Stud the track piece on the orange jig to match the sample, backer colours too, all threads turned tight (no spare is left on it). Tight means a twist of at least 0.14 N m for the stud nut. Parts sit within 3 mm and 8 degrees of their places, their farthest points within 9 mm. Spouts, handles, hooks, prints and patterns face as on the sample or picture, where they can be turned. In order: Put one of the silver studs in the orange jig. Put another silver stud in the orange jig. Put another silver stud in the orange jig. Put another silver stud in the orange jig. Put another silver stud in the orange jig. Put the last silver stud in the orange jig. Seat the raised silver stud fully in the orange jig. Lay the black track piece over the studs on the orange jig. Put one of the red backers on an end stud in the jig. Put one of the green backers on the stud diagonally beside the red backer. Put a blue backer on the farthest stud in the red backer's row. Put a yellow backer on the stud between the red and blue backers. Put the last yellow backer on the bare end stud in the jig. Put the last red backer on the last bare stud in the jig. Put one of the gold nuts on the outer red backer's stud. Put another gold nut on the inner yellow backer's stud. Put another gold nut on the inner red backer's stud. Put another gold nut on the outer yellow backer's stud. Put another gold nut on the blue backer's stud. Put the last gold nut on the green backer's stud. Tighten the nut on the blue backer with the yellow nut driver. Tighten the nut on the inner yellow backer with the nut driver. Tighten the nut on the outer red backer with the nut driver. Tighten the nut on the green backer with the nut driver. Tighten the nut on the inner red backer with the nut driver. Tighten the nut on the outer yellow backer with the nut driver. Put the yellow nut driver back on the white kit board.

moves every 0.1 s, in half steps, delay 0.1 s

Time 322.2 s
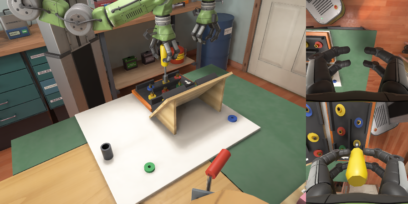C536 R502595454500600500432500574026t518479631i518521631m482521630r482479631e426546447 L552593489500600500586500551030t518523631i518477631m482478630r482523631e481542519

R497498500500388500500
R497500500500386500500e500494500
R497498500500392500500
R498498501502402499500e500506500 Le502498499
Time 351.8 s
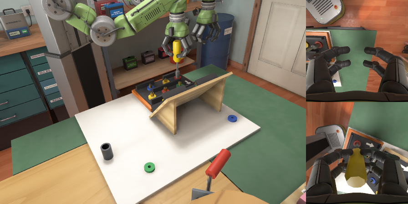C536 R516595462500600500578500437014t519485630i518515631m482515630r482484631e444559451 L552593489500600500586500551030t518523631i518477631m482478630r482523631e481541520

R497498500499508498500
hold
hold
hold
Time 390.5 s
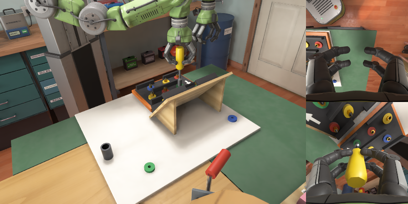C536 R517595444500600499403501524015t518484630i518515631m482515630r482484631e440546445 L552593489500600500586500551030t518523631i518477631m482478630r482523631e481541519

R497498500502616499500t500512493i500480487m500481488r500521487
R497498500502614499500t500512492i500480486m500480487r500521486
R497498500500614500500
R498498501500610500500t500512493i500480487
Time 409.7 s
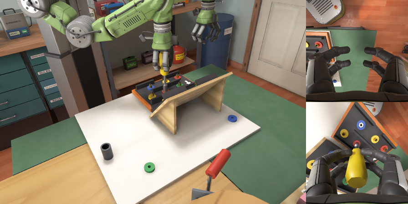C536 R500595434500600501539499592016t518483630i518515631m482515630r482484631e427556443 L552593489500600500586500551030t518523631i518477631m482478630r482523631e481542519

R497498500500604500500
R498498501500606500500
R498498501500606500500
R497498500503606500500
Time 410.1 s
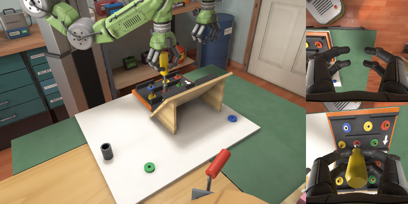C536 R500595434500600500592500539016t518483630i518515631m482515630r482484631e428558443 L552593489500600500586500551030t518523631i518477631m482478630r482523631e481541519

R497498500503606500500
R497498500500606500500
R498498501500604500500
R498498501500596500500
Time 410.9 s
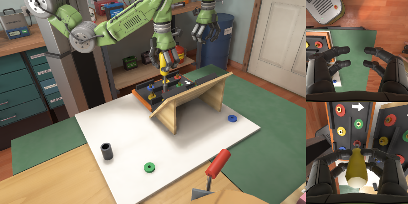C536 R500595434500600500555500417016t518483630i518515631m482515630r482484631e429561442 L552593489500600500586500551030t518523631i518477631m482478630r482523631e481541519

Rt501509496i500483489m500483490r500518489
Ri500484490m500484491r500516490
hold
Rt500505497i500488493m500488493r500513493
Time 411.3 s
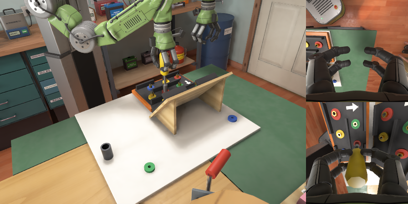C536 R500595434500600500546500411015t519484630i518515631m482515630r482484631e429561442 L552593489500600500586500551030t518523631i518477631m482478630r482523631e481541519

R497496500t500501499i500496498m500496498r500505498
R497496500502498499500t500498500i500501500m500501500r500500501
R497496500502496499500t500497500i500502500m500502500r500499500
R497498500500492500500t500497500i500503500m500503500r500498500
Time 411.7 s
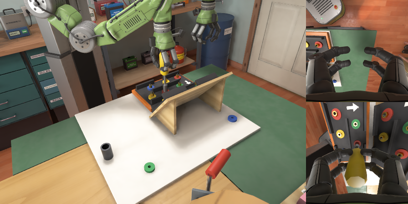C536 R500595434500600501547501412016t519484630i518516631m482515631r482484631e429561442 L552593489500600500586500551030t518523631i518477631m482478630r482523631e481541519

R497498500500484500500t499497500i500503500m500503500r500497499
R498498501500470500500t499497500i500504500m500504500r500496500
R497498500499446498500
R497500500499422498500
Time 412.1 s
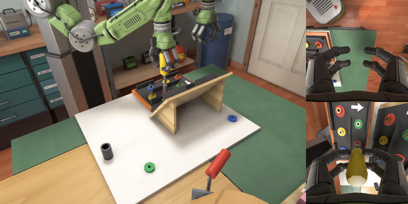C536 R500595434500600501561501421024t518480630i518519631m482519631r482481631e429560442 L552593489500600500586500551030t518523631i518477631m482478630r482523631e481541519

R497500500500404500500r500499500
R498498501500394500500m500501500
R498498501500388500500
R497498500499386498500
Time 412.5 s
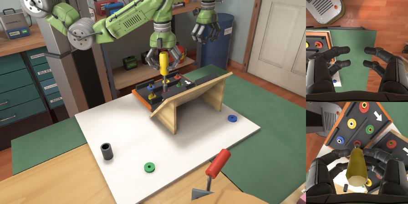C536 R500595434500600501598500480026t518479630i518521631m482521631r482479631e428558442 L552593489500600500586500551030t518523631i518477631m482478630r482523631e481541519

R497498500499386498500
R497498500500386500500t500500501
R498498501500386500500
R497500500500388500500
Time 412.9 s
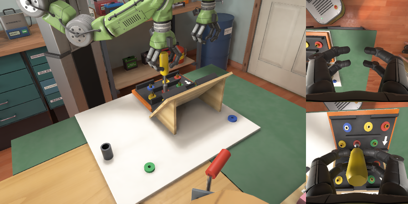C536 R500595434500600500581500559026t518479631i518521631m482521631r482479631e427555443 L552593489500600500586500551030t518523631i518477631m482478630r482523631e481541519

R497500500500388500500
R497500500500386500500
R498498501500386497500
R498498501500386497500
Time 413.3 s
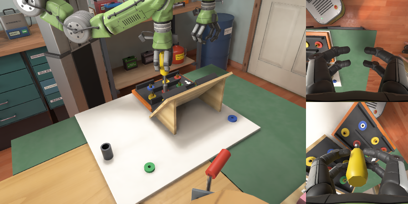C536 R500595434500600500512500599026t518479631i518521631m482521631r482479631e426552443 L552593489500600500586500551030t518523631i518477631m482478630r482523631e481541519

R497498500499386498500
R497498500500388500500
R497498500500388500500
R497498500500386500500
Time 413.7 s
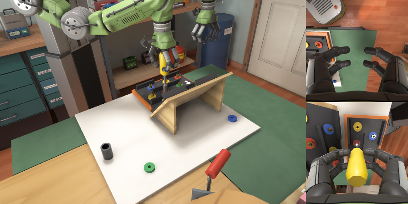C536 R500595434500600501436499576026t518479631i518521631m482521631r482479631e425548443 L552593489500600500586500551030t518523631i518477631m482478630r482523631e481541519

R497498500499386498500
R498500501499386498500
R498498501499386498500
R497498500500386500500
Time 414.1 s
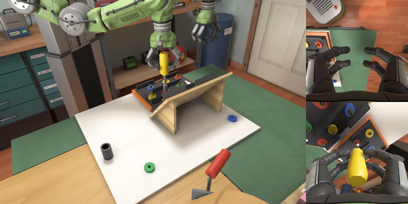C536 R500595434500600500400500504026t518479631i518521631m482521631r482479631e424545443 L552593489500600500586500551030t518523631i518477631m482478630r482523631e481541519

R497498500502386499500
R497500500502388499500
R497498500499394498500
R498498501499402498500
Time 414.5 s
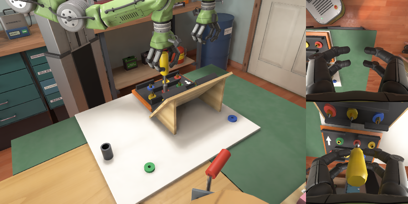C536 R500595434500600501429501430026t518479631i518521631m482521631r482479631e424541443 L552593489500600500586500551030t518523631i518477631m482478630r482523631e481541519

R497500503500420500500
R497500500500444500500e502500499
R497498500500470500500
hold
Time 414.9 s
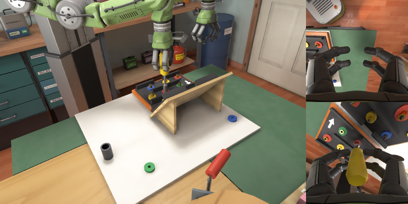C536 R500595434500600500473500404026t518479631i518521631m482521631r482479631e424539443 L552593489500600500586500551030t518523631i518477631m482478630r482523631e481542519

hold
hold
Rt500505500i500495500m500495500r500505500
R500500500
Ri500495500m500495500r500505500
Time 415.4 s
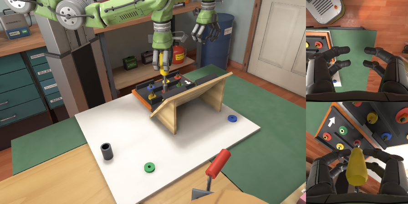C536 R500595434500600500474500403022t518481631i518519631m482519631r482481631e424539443 L552593489500600500586500551030t518523631i518477631m482478630r482523631e481542519

R497500500500502500500t500503500i500494500m500495500r500505500
R497500500500510500500t500498500i500497500m500499500r500503500
R497500500500524500500t500504496i500491495m500492495r500509495
R497500500500548500500t500510493i500484489m500484490r500517489
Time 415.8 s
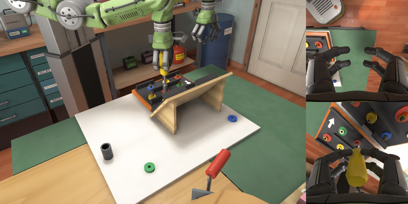C536 R500595434500600500469500405016t518483631i518515632m482516631r482484631e424540443 L552593489500600500586500551030t518523631i518477631m482478630r482523631e481542519

R497500500500568500500t500514491i500478484m500478485r500523484
R498498501500588500500
R498498501500600500500t500513492
R498498501500606500500r500522485
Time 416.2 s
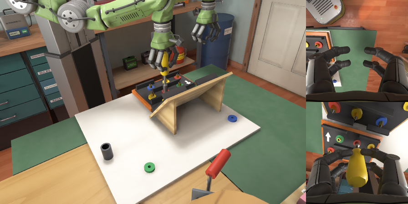C536 R500595434500600501425500434015t518484630i518515631m482516630r482484631e424542443 L552593489500600500586500551030t518523631i518477631m482478630r482523631e481542519

R497498500500606500500i500478485
R497498500500606500500
R498498501500608500500m500479486
R498498501500608500500
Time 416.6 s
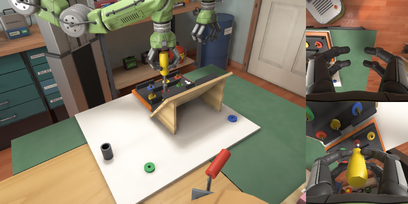C536 R500595434500600501400500505015t518484630i518515631m482515630r482484631e424546443 L552593489500600500586500551030t518523631i518477631m482478630r482523631e481542519

R497498500500606500500
R497498500500606500500
R498498501501608502500
R498498501501608502500
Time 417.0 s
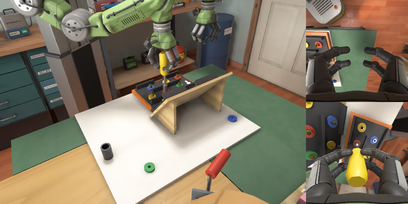C536 R500595434501600500432500574015t518484630i518515631m482515630r482484631e425550443 L552593489500600500586500551030t518523631i518477631m482478630r482523631e481542519

R497498500500606500500
R497498500500606500500
R498498501500606500500
R498498501501608502500
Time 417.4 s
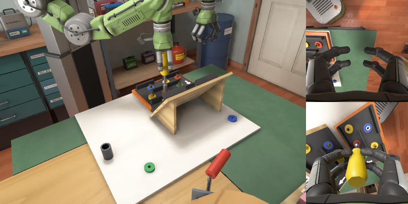C536 R500595434501600500504500600015t518484630i518515631m482515630r482484631e426554443 L552593489500600500586500551030t518523631i518477631m482478630r482523631e481542519

R497498500501606502500
R497498500500606500500e504502499
R497498500500606500500t500512493i500479486m500479487r500521486
R497498503500606500500
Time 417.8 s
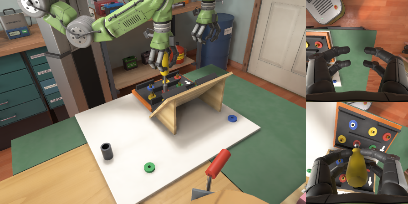C536 R500595434500600500572500569015t518484630i518515631m482515630r482484631e427556443 L552593489500600500586500551030t518523631i518477631m482478630r482523631e481542519

R498498501500608500500
R497498500501608502500
R497498500503608500500
R497498500500606500500
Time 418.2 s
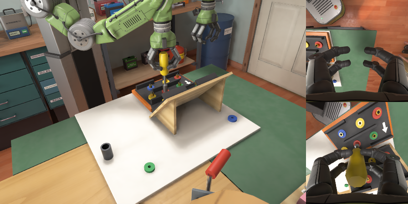C536 R500595434500600500600500498015t518484630i518515631m482515630r482484631e428558443 L552593489500600500586500551030t518523631i518477631m482478630r482523631e481541519

R498498501500604500500
R498498501500598500500
R497498500500586500500
R497498500500564500500
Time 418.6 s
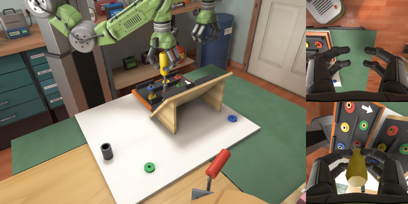C536 R500595434500600500573500432015t518484630i518515631m482515630r482484631e429561442 L552593489500600500586500551030t518523631i518477631m482478630r482523631e481541519

R497498500500546500500
R497498500500524500500
hold
hold
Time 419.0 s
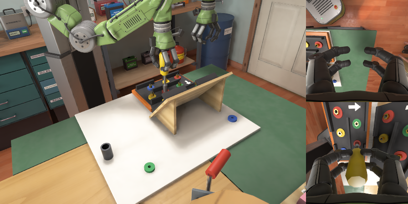C536 R500595434500600500551500414015t518484630i518515631m482515630r482484631e429560442 L552593489500600500586500551030t518523631i518477631m482478630r482523631e481541519

Rt500509495i500484490m500484491r500516490
R498496501500498500500t500503498i500494497m500494497r500506497
R498496501500496500500t500499500i500501500m500501500r500499500
R498498501500492500500t500498500
R498498501500484500500t500498500i500503500m500503500r500498500
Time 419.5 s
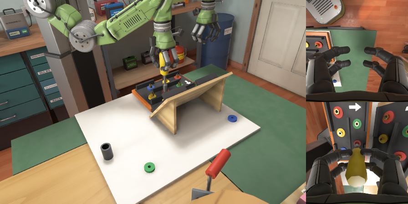C536 R500595434500600500553500415016t518483630i518515631m482516630r482484631e429560442 L552593489500600500586500551030t518523631i518477631m482478630r482523631e481541519

R497498500500470500500t500497500i500503500m500503500r500497500
R497498500500446500500t500496500i500504500m500505500r500496500
R497500500500422500500t500498500i500504500m500503500r500496500
R498500501499404498500t500499500m500502500
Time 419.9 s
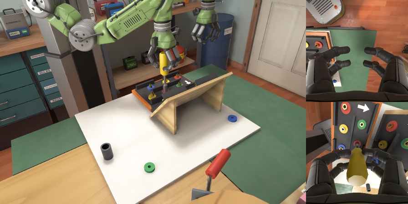C536 R500595434500600500575500434024t518479630i518519631m482520631r482480631e429559442 L552593489500600500586500551030t518523631i518477631m482478630r482523631e481541519

R498498501502394499500
R497498500502388499500i500500499r500500499
R497498500500386500500
R497500500499386498500
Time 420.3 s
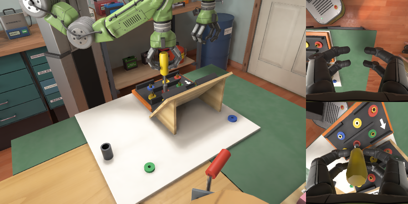C536 R500595434500600501600500506026t518479630i518521631m482521631r482479631e428557443 L552593489500600500586500551030t518523631i518477631m482478630r482523631e481541519

R498500501500386500500
R497500500500388500500
R497498500500388500500
R497498500500386500500
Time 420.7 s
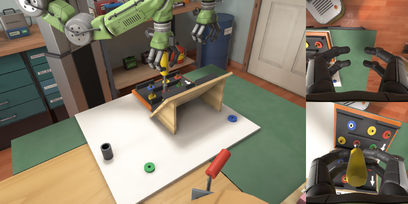C536 R500595434500600500563500578026t518479630i518521630m482521631r482479630e427554443 L552593489500600500586500551030t518523631i518477631m482478630r482523631e481541519

R497498500499386498500
R498500501499386498500
R498500501500388500500
R497498500500388500500
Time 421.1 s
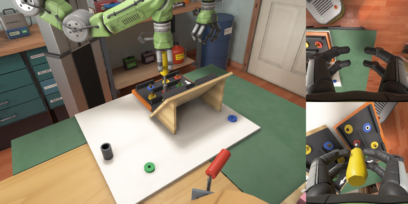C536 R500595434500600500486500599026t518479630i518521630m482521631r482479630e426551443 L552593489500600500586500551030t518523631i518477631m482478630r482523631e481541519

R497498500500386500500
R497498500500386500500
R498498501502386499500
R498498501500386497500
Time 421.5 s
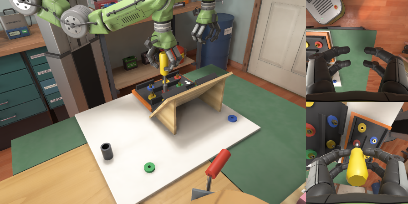C536 R500595434500600500418500557026t518479630i518521630m482521631r482479630e425547443 L552593489500600500586500551030t518523631i518477631m482478630r482523631e481541519

R497500500499386498500
R497500500500388500500
R497500500500388500500
R497498500499386498500
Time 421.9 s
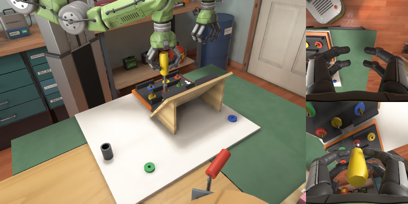C536 R500595434500600500402500478026t518479630i518521630m482521631r482479630e424544443 L552593489500600500586500551030t518523631i518477631m482478630r482523631e481541519

R498498501499388498500
R498498501500392500500
R497498500500402500500
R497500500500422500500e500498500
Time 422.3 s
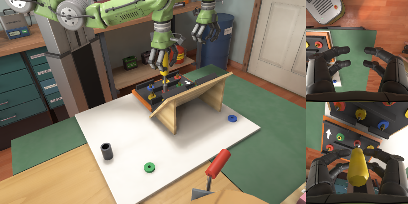C536 R500595434500600500448500415026t518479630i518521630m482521631r482479630e424540443 L552593489500600500586500551030t518523631i518477631m482478630r482523631e481541519

R497500500502444499500
R498498501502470499500
hold
hold
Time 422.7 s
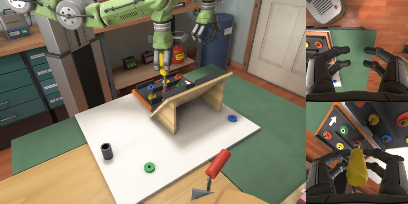C536 R500595434500600500480501402026t518479630i518521630m482521631r482479630e424539443 L552593489500600500586500551030t518523631i518477631m482478630r482523631e481542519

R497500500t500503500i500497500m500497500r500502500
R497502500t500505500i500495500m500495500r500505500
Rm500495500
R498500501500502500500t500503500i500495500m500495500r500505500
R498498501500510500500t500503500i500495500m500495500r500505500
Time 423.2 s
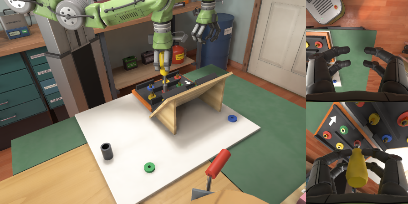C536 R500595434500600501479501402018t518483630i518517630m482517631r482483630e424540443 L552593489500600500586500551030t518523631i518477631m482478630r482523631e481542519

R497498500500524500500t500498500i500499500m500499500r500501500
R497498500500546500500t500504497i500492496m500491495r500508496
R497500500500568500500t500510494i500484490m500483489r500517490
R498500501500590500500t500514491i500478484m500477484r500523484
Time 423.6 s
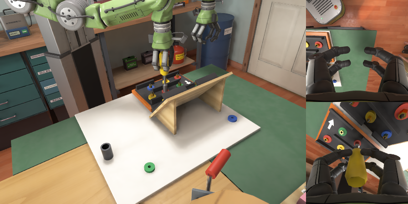C536 R500595434500600501462501407016t518483630i518515631m482516631r482484631e424540443 L552593489500600500586500551030t518523631i518477631m482478630r482523631e481542519

R498498501500606500500i500478485r500522485
R497498500500614500500
R497498500500614500500
R498498501500614500500
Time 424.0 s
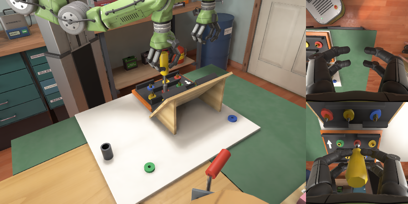C536 R500595434501600500410501456016t518483630i518515631m482516631r482484631e424544443 L552593489500600500586500551030t518523631i518477631m482478630r482523631e481542519

R498498501501614502500
R498498501501614502500
R497498500500616500500
R498498501500614500500
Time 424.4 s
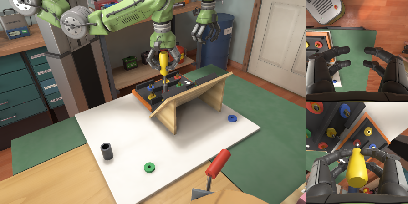C536 R500595434500600501407500536016t518483630i518515631m482515631r482484631e425548443 L552593489500600500586500551030t518523631i518477631m482478630r482523631e481542519

R498498501500610500500
R498498501501592502500
R498498501501574502500
R497498500500562500500
